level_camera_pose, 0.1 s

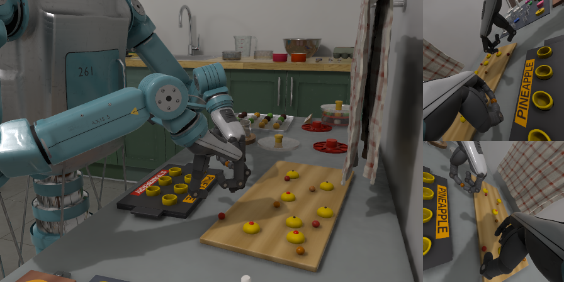R 13 291 652, 0 100 0, 93 0 37, 27, tips 16 17 108, 16 74 108, 6 44 74. L 39 304 839, 0 100 0, -54 1 84, 3, tips 17 -33 106, 18 -57 108, 6 -44 71. Base. Camera 346, 0 27 96, 100 1 0
R503573413500600500593500537027t500500500i500500500m500500500 L510576460500600500446501584003t500500500i500500500m500500500 B500500500

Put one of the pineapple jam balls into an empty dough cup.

R505573412500600500594500534025t500502499i500499500m500500499 L501576467500600501448499586002
